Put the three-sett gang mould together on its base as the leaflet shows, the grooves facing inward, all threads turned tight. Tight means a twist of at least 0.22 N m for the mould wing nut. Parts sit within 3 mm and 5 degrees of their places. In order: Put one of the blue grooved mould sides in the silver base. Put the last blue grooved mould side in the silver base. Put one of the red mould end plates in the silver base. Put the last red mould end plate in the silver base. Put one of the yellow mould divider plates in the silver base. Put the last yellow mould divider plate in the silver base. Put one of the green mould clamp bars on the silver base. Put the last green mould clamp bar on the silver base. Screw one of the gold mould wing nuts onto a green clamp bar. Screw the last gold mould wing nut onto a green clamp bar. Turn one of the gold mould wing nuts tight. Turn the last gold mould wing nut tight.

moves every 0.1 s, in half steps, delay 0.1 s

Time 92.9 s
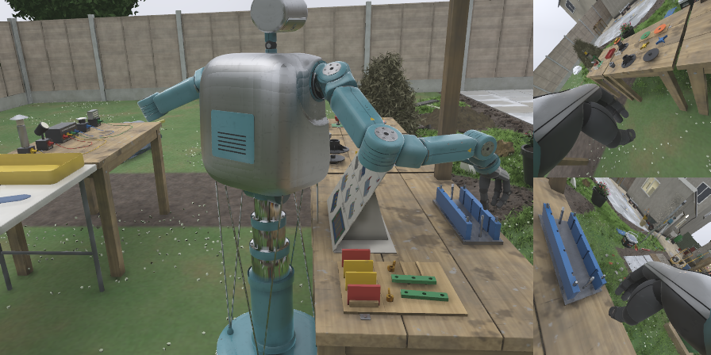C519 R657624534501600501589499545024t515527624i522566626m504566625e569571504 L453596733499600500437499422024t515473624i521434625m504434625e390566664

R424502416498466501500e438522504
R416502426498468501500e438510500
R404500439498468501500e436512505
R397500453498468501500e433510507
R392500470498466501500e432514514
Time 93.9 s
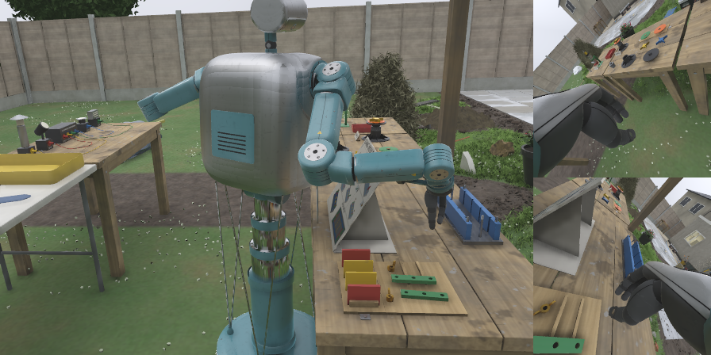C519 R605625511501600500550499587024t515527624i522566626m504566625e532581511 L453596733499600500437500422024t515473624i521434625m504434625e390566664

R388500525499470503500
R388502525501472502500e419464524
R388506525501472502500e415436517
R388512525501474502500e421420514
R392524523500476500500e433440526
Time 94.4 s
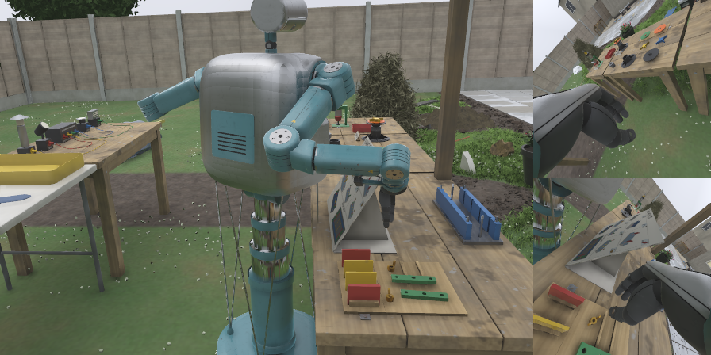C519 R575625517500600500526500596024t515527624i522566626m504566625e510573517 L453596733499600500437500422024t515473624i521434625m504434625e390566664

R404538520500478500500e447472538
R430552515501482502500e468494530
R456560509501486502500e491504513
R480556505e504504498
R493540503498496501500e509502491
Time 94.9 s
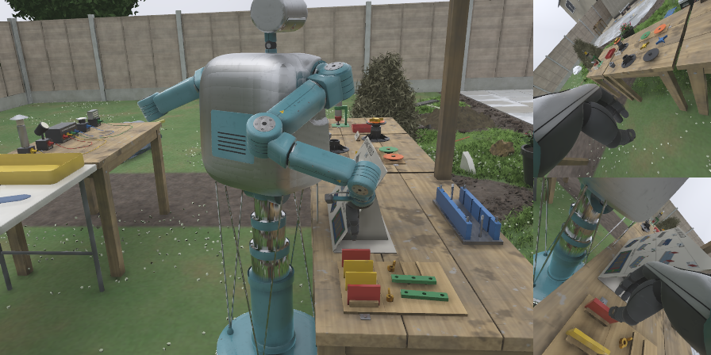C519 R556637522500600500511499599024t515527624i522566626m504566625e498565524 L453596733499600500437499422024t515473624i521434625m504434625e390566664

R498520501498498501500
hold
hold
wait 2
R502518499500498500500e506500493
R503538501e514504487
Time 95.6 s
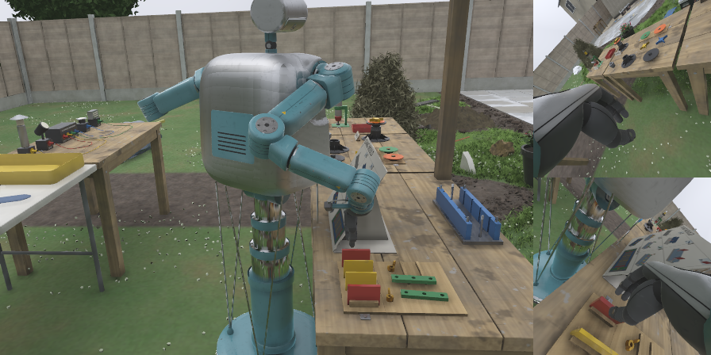C519 R556641522500600500509500600024t515527624i522566626m504566625e499565523 L453596733499600500437499422024t515473624i521434625m504434625e390566664

R501544502e517506485
R500538500e516504486
R499522498
hold
hold
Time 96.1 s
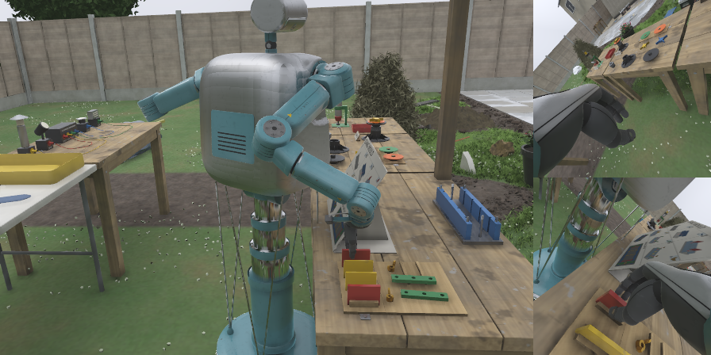C519 R556650522500600500509500600024t515527624i522566626m504566625e502566520 L453596733499600500437499422024t515473624i521434625m504434625e390566664

hold
Rt500505500i499494500m500495500
hold
Rt500505500i500493500m500495500
Rt500504500i500493500m500494500
Rt500504500i500493500m500495500
Rt500504500i500493499m500494499
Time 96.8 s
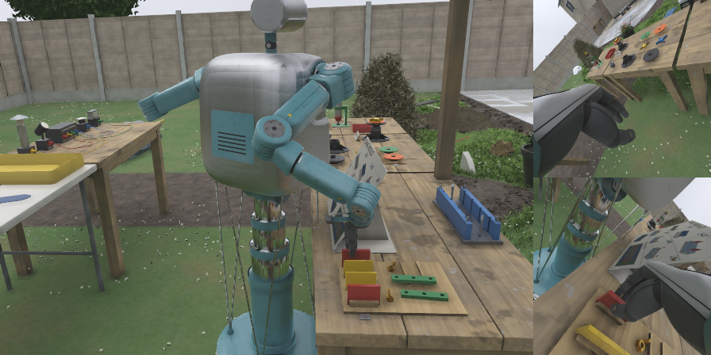C519 R556650522500600500509500600010t515533624i521558626m504559626e502566520 L453596733499600500437499422024t515473624i521434625m504434625e390566664

Rt500499500i500498499m500494500
Rt500502499i500496498m500499499
Rt501507498i499493498m501499499
Rt501511497i499491497m501498498
Rt501511497
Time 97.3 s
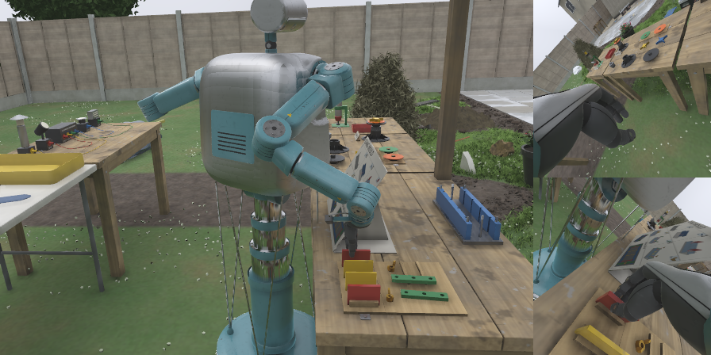C519 R556650522500600500509500600006t515534624i521555626m504556625e502566520 L453596733499600500437499422024t515473624i521434625m504434625e390566664

Rm500497498
hold
R500500500
hold
R500496500
R500478500e492496506
R502454499e488498512
R514436498e489496509
R532428494e500494496
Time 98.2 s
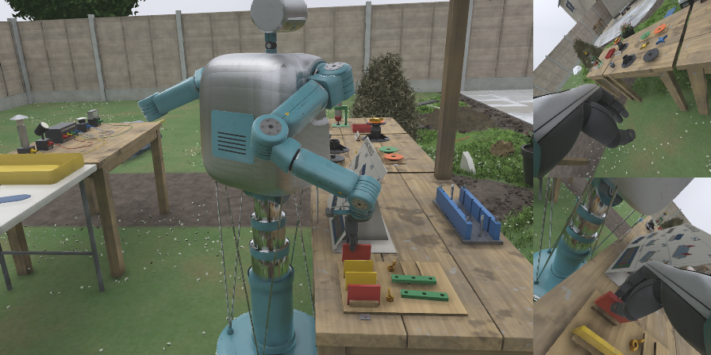C519 R556644522500600500509500600006t515535624i521555626m504556625e501566522 L453596733499600500437499422024t515473624i521434625m504434625e390566664

R562436487e531498468
R590450481e559502446
R607468479500500500500e579522446
R612480480e589550464
R613484479e598568479
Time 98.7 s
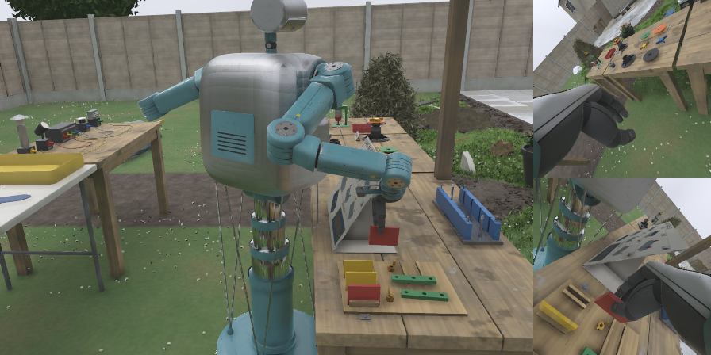C519 R577630518500600500508501600006t515535624i521555626m504556625e511567513 L453596733499600500437499422024t515473624i521434625m504434625e390566664

R614486481497502499500e602548477
R615488487e602522473
R615486496
R612486510
R609486522497500499500
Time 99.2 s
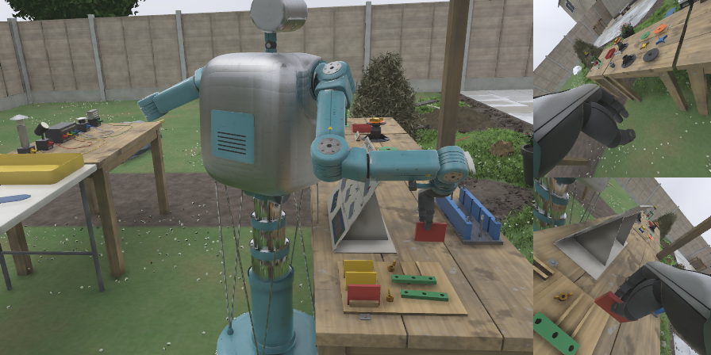C519 R607627515500600499509501600006t515535624i521555626m504556625e538577507 L453596733499600500437499422024t515473624i521434625m504434625e390566664

R605486538
R603484552497502497500
R594484565
R585486575
R576486584
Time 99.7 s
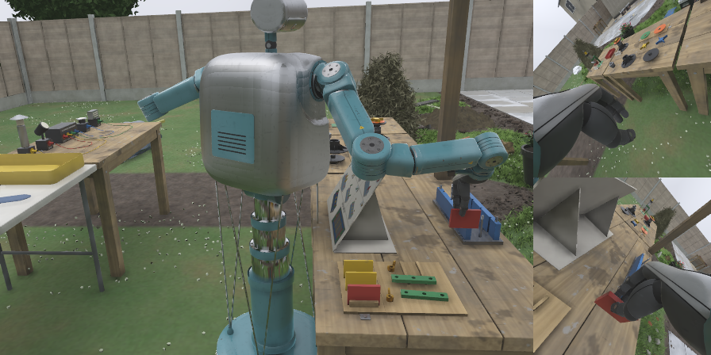C519 R634623528500600497510503599006t515535624i521555626m504556625e563577506 L453596733499600500437499422024t515473624i521434625m504434625e390566664

R572486590
R567488593499500498500
R565490593
R565500593e573486530
R561512589499502498500
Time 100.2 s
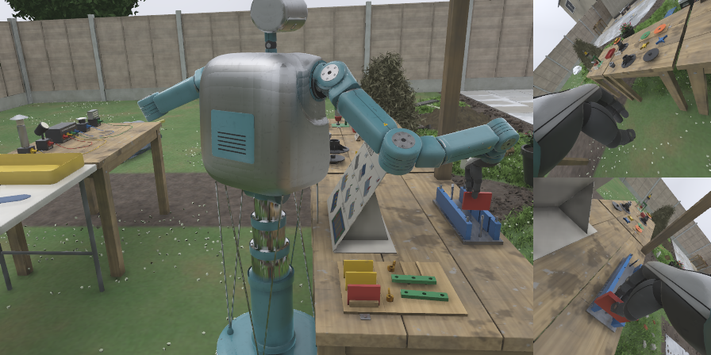C519 R652621552500600496510504599006t515535624i521555626m504556625e583576513 L453596733499600500437499422024t515473624i521434625m504434625e390566664

R547532569
R532548547
R515552524
R504542509
R498524501
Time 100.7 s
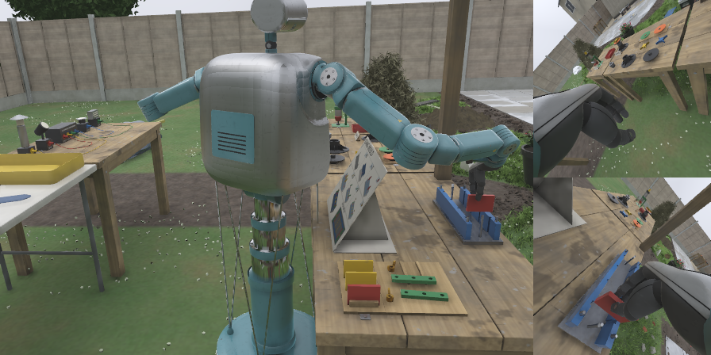C519 R662630565501600495511505599006t515535624i521555626m504556625e595576521 L453596733499600500437499422024t515473624i521434625m504434625e390566664

R499508498500500500500t502511496m500498499
hold
R500500500
hold
hold
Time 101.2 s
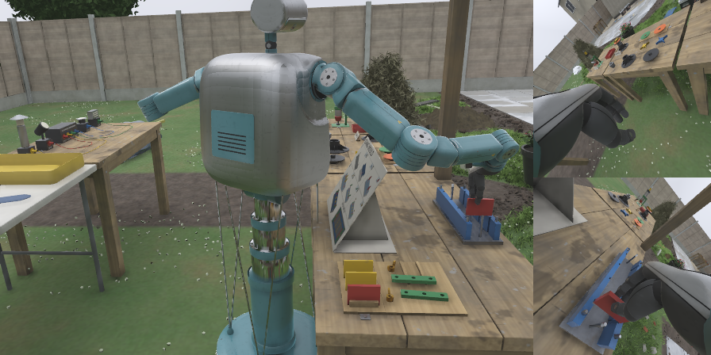C519 R662633565501600495511505599005t515535624i521555626m504556625e595577522 L453596733499600500437499422024t515473624i521434625m504434625e390566664

hold
R497504499506502495500
R496508495512504488500
R496508495509504491500
R499506498
R501506502
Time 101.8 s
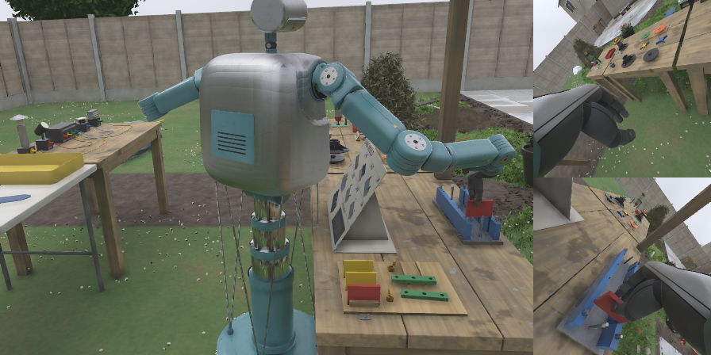C519 R661634565506600501513499599005t515535624i521555626m504556625e591580521 L453596733499600500437500422024t515473624i521434625m504434625e390566664

R501508502
R500510500
R500510500
R500508500
hold
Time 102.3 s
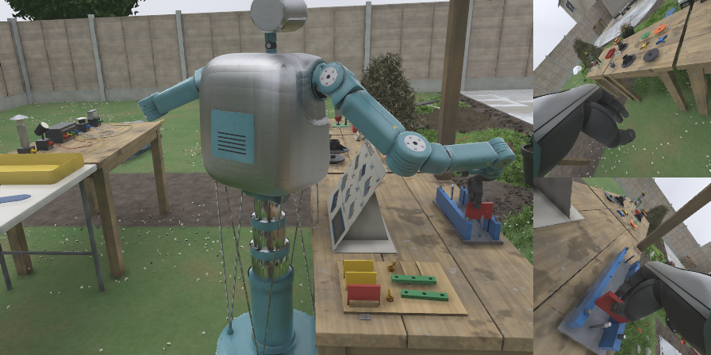C519 R661636565506600501513498599005t515535624i521555626m504556625e591581522 L453596733499600500437499422024t515473624i521434625m504434625e390566664

hold
hold
R500516500
R500532500
R500542500
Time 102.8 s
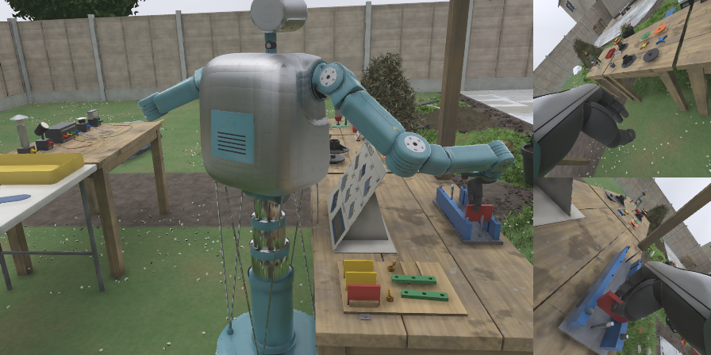C519 R661639565505600501513498599005t515535624i521555626m504556625e591581522 L453596733499600500437499422024t515473624i521434625m504434625e390566664

R500544500
R500536500
R498526501
R498514501
hold
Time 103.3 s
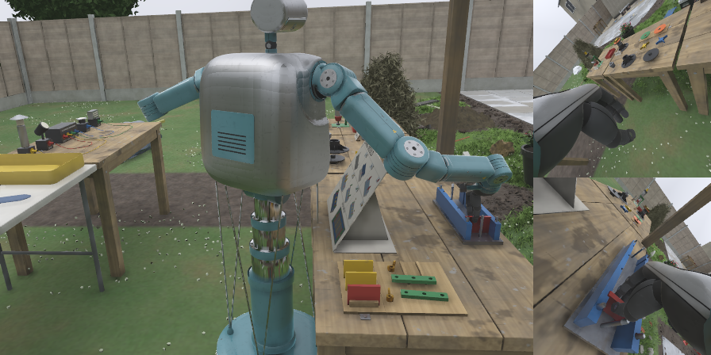C519 R661648565505600501513498599005t515535624i521555626m504557625e592585526 L453596733499600500437499422024t515473624i521434625m504434625e390566664

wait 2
Rt502505499i500496499m500499500
Rt500501500i500499500m500499500
Rt500499500i500501500m500501500
Rt500499500i500502500m500502500
Rt500498500i500502500m500503500
Rt500497500i500503500m500503500
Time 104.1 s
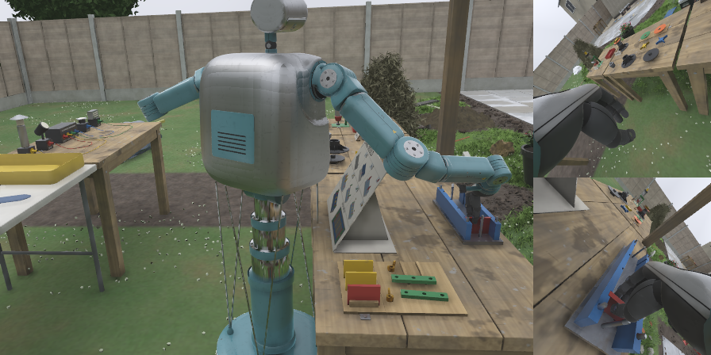C519 R661649565506600501513498599009t514533624i521557626m504558625e591585526 L453596733499600500437499422024t515473624i521434625m504434625e390566664

hold
Rm500502500
Rt501500500i500504499
Rt501501500
Rm500501500
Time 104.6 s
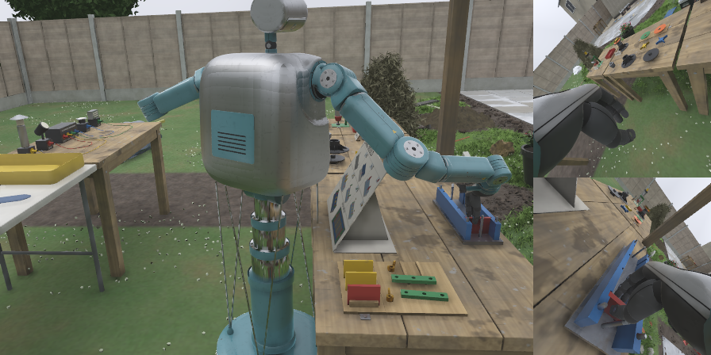C519 R661648565506600501513498599015t515530624i521561625m504561625e591585526 L453596733499600500437499422024t515473624i521434625m504434625e390566664

Ri500501500
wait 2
R500480500t500496500i500504500m500504500
R499456498
R498434496i500503500
R495422494
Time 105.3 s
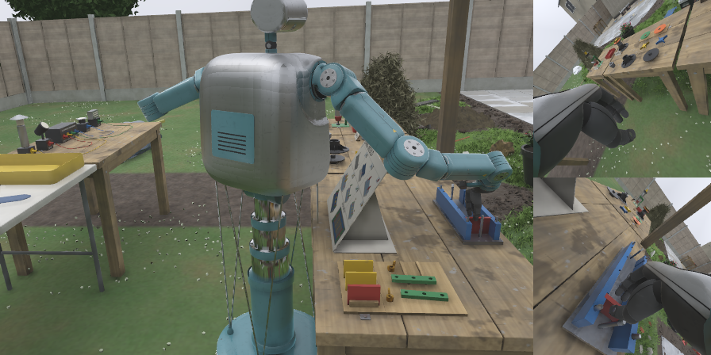C519 R661644565506600501513498599021t515529624i521565625m504565625e591584524 L453596733499600500437499422024t515473624i521434625m504434625e390566664

R478426481
R456442465
R436462446
R424478436e423494456
R418492432499498503500
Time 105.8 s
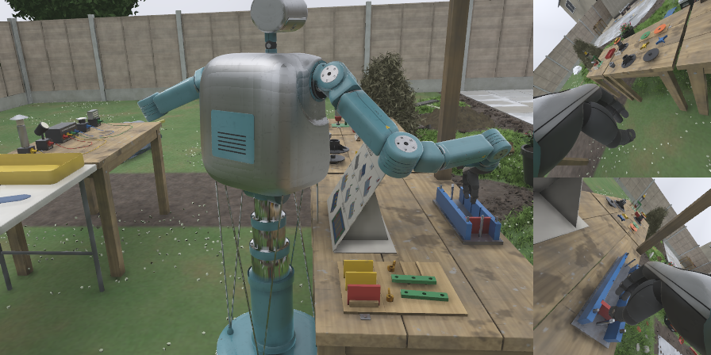C519 R653628558506600501513498599023t515528624i521566625m504566625e582579515 L453596733499600500437499422024t515473624i521434625m504434625e390566664

R415498431
R415502431
R417502430501500502500
R417504430500498504500
R415502431
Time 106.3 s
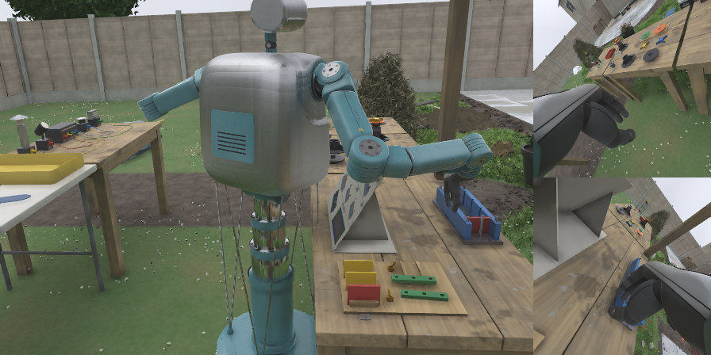C519 R631627539505600501512499599023t515528624i521566625m504566625e559579507 L453596733499600500437500422024t515473624i521434625m504434625e390566663

R417502430e423506505
R417502430e428508511
R416504433
R415504431499498503500
R415504431
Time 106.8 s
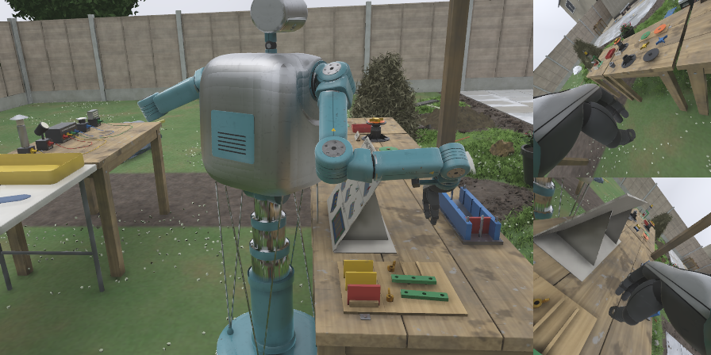C519 R609627521504600501512499599023t515528624i521566625m504566625e539578507 L453596733499600500437500422024t515473624i521434625m504434625e390566664

R417502430499498503500
R417502430
R417502430499500503500
R415502431500500504500
R418502432
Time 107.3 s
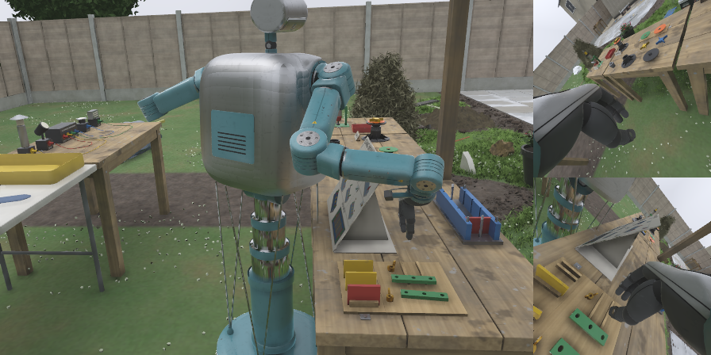C519 R587628502502600500510499599023t515528624i521566625m504566625e525572508 L453596733499600500437500422024t515473624i521434625m504434625e390566664

R418504432
R415506431499498503500
R419516434
R427528437
R443544453
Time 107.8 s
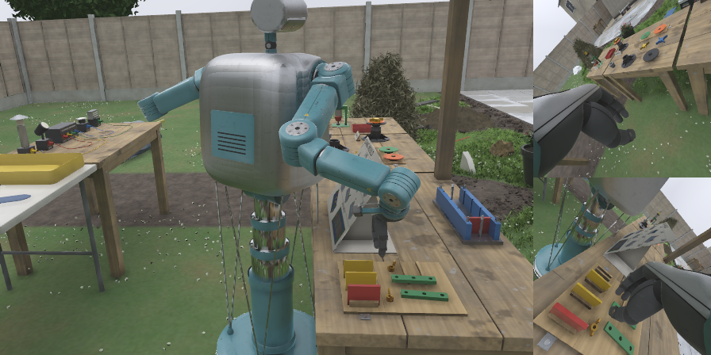C519 R565629484501600501510499600023t515528624i521566625m504566625e519566508 L453596733499600500437499422024t515473624i521434625m504434625e390566664

R463552468
R482550484
R495540494
R500522500
R500508500
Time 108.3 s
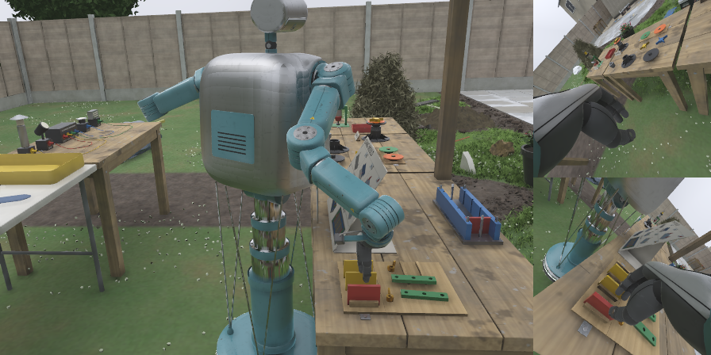C519 R556641476501600501510499600023t515527624i521566625m504566625e524569507 L453596733499600500437499422024t515473624i521434625m504434625e390566664

hold
hold
hold
R499518503
R497538503500498500500
R500544504
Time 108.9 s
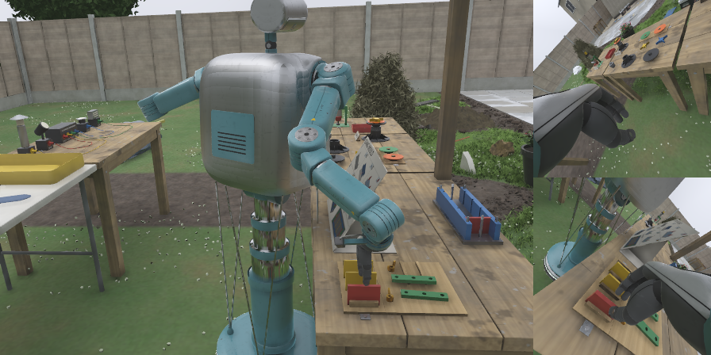C519 R555643476500600500510500600023t515527624i521566625m504566625e525570507 L453596733499600500437499422024t515473624i521434625m504434625e390566664

R501538502
R500524500
hold
hold
hold
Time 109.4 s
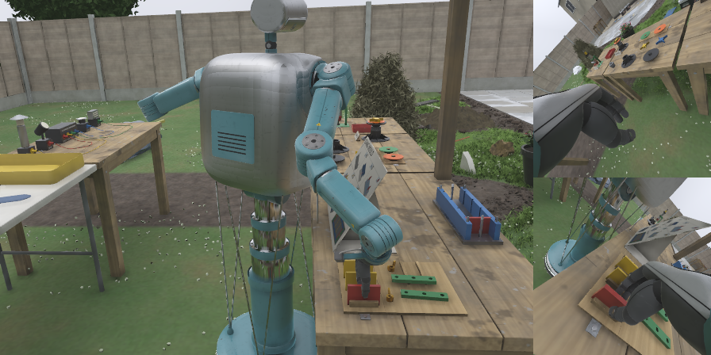C519 R555651477500600500509500600023t515527624i521566625m504566625e529574508 L453596733499600500437499422024t515473624i521434625m504434625e390566664

Rt500504500i500496500m500495500
hold
Rt500504500i500495500m500495500
Rt500504500i500495500m500495500
Ri500495500m500495500
Rt500503500i500495500m500494500
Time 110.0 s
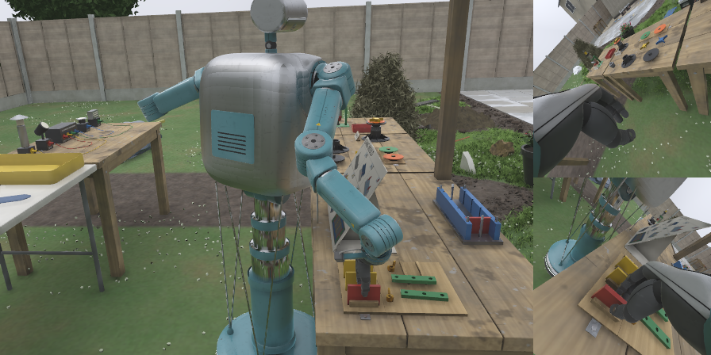C519 R555651477500600500509500600013t515532624i521561625m504560626e528574508 L453596733499600500437499422024t515473624i521434625m504434625e390566664

Rt500504500i500495500m500494500
Rt500499500i500495500m500499499
Rt500501500i500499500m500498499
Rt500505498i500497498m500497498
Rt501510497i499495497m500496498
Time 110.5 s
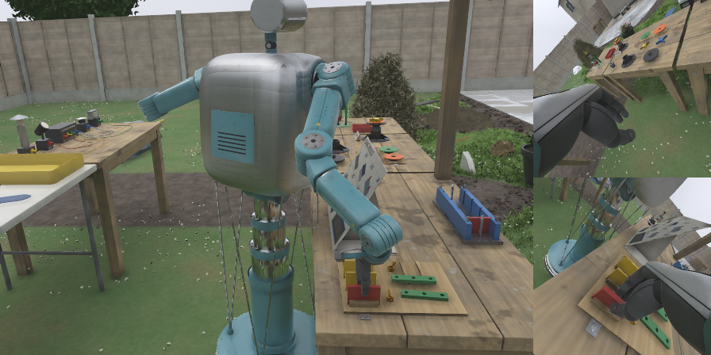C519 R555651477500600500509500600008t515533625i521556626m504556626e528574508 L453596733499600500437499422024t515473624i521434625m504434625e390566664

Rt501512496i499494497m501495498
hold
Rt501510497i500494498
hold
hold
R500478500
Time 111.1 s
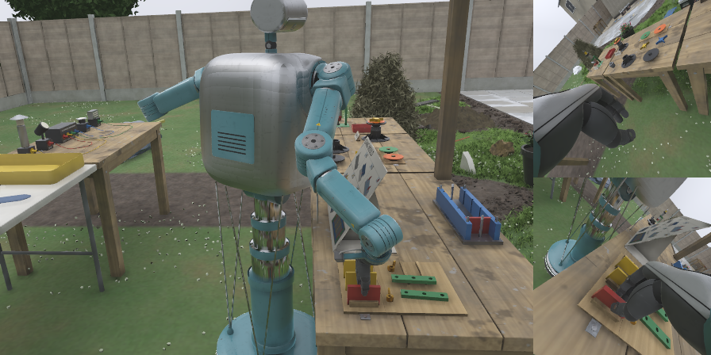C519 R555651477500600500509500600006t515535624i521555625m504556626e529574508 L453596733499600500437499422024t515473624i521434625m504434625e390566664

R503454501
R511434506
R526426514
R551434529
R575448543
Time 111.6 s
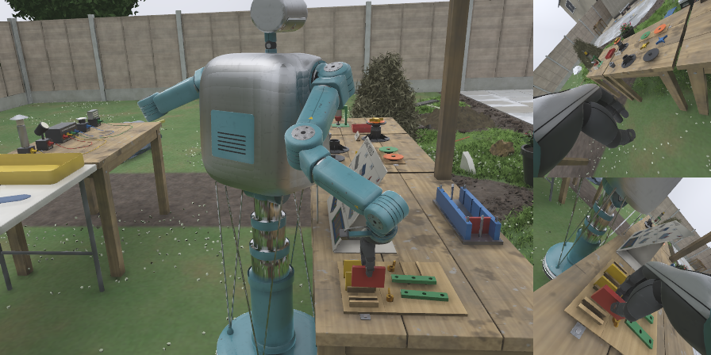C519 R559637479500600500509500600005t515535624i521555625m505555626e523569507 L453596733499600500437500422024t515473624i521434625m504434625e390566664

R590466551
R595480553500500500500
R598488554
R598492554
R598492554
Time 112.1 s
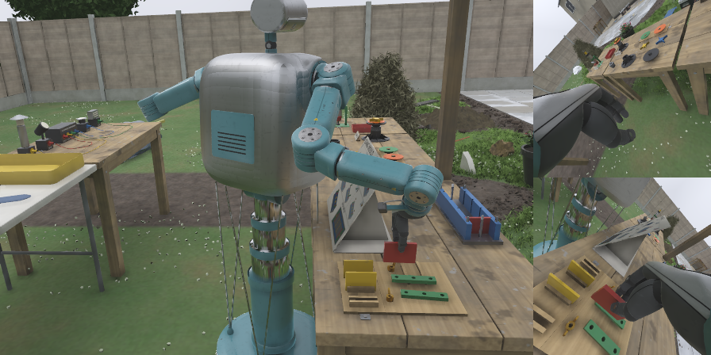C519 R583630493500600499508501600005t515535624i521555625m505555626e527570506 L453596733499600500437499422024t515473624i521434625m504434625e390566664

R598492556499502498500
R597492557
R593492559
R592492561
R590492567
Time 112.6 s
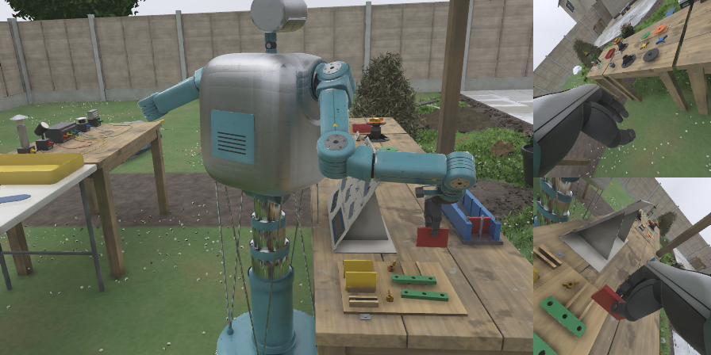C519 R608628508500600499509501600005t515535624i521555625m505555626e542574504 L453596733499600500437499422024t515473624i521434625m504434625e390566664

R587492570
R584490574
R580490578499500498500
R575492582
R570492586
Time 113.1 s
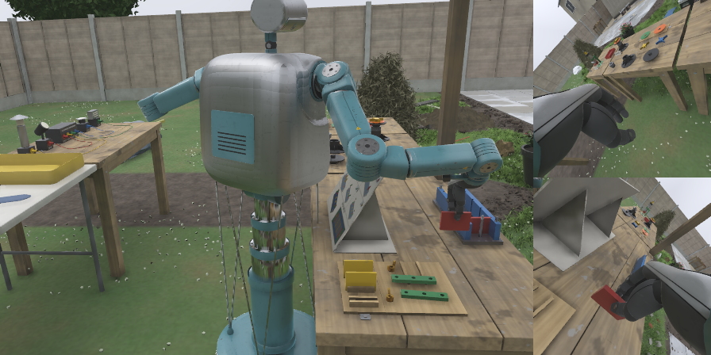C519 R631626527500600498509502600005t515535624i521555625m505555626e560578506 L453596733499600500437499422024t515473624i521434625m504434625e390566664

R567490588
R560490591
R557492595500500500500e565494521
R552492599
R549490601
